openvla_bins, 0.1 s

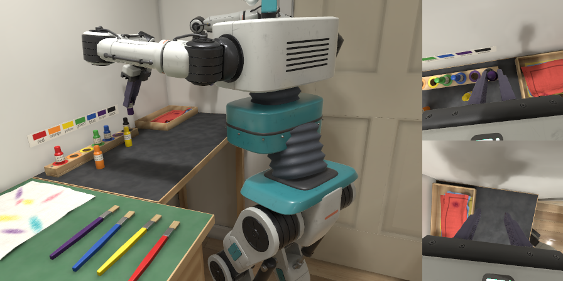R -30 -277 1399, 10 85 52, 92 13 -38, 60. L -334 -154 1203, -36 80 49, 40 -34 85, 25. Base. Camera 397, -5 -94 -34

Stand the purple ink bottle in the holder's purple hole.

128 128 128 128 128 128 120 120 133 118 128 128 128 44 128 128 128
